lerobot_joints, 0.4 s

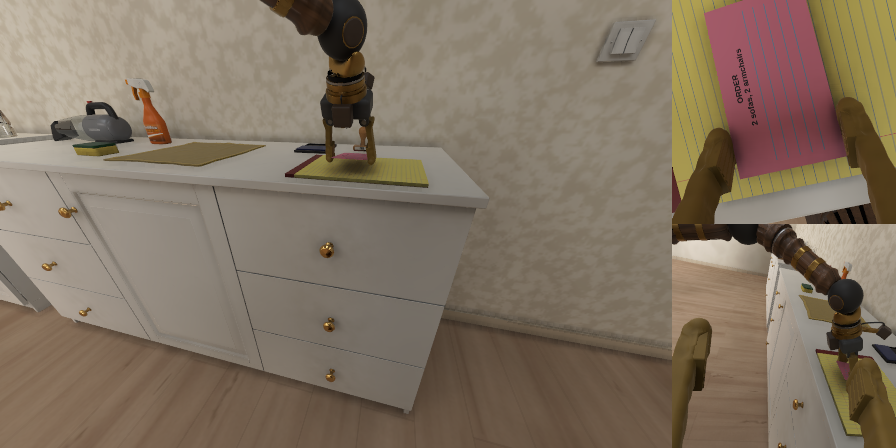R joints 145 65 31 115 24 -47 75, 417 -165 258, 10 99 -7, 99 -11 -5, 100. L joints 109 12 54 65 102 53 49, 665 108 45, 41 -1 -91, -3 -100 0, 75. Torso joints 332. Camera 176 21 143, 85 21 -48, 24 -97 0
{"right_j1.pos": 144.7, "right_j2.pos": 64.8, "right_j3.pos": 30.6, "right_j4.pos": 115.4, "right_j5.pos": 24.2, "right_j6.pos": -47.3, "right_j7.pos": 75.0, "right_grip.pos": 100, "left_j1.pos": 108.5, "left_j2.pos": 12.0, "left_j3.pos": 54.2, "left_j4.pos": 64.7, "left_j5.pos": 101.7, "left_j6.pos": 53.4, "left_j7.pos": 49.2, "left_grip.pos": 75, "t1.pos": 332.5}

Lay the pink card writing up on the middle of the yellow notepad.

{"right_j1.pos": 144.6, "right_j2.pos": 64.8, "right_j3.pos": 30.7, "right_j4.pos": 115.4, "right_j5.pos": 24.2, "right_j6.pos": -47.4, "right_j7.pos": 74.9, "right_grip.pos": 100, "left_j1.pos": 105.7, "left_j2.pos": 8.7, "left_j3.pos": 54.2, "left_j4.pos": 60.5, "left_j5.pos": 101.3, "left_j6.pos": 52.4, "left_j7.pos": 49.3, "left_grip.pos": 73, "t1.pos": 332.5}
